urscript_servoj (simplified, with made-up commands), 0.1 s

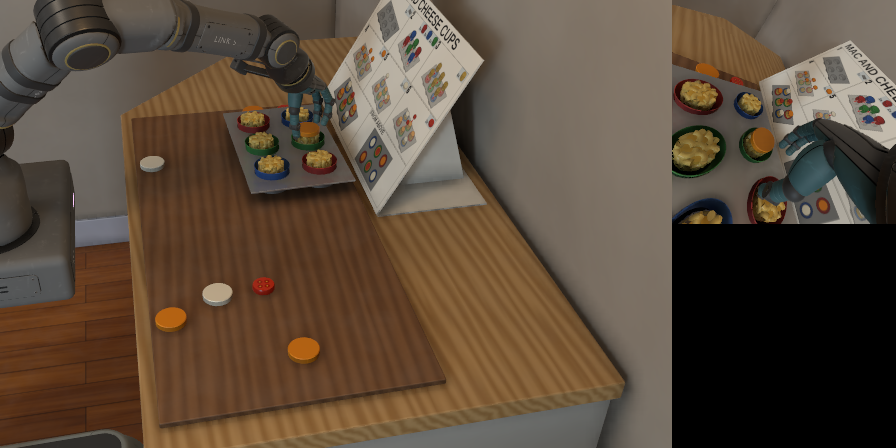R joints 35 44 57 91 -29 31 -16, 575 127 95, 0 0 -100, 76 65 0, 51, tips 13 8 105, 18 71 106, 3 71 105. Torso joints 532. Base. Camera 287 -1123 788, 22 79 -57, 97 -25 3
servoj([0.6060, 0.7659, 1.0004, 1.5878, -0.5027, 0.5374, -0.2850])
rq_move(93)
set_thumb([0.013, 0.008, 0.105])
set_index([0.018, 0.071, 0.106])
set_middle([0.003, 0.071, 0.105])
set_torso([0.532])
set_base([0.000, 0.000, 0.0000])

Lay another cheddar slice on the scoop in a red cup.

servoj([0.8241, 0.7057, 1.0583, 1.7082, -0.4448, 0.5117, -0.3476])
rq_move(82)
set_thumb([0.013, 0.006, 0.105])
set_index([0.018, 0.072, 0.106])
set_middle([0.003, 0.073, 0.105])
set_base([0.000, 0.000, 0.0003])
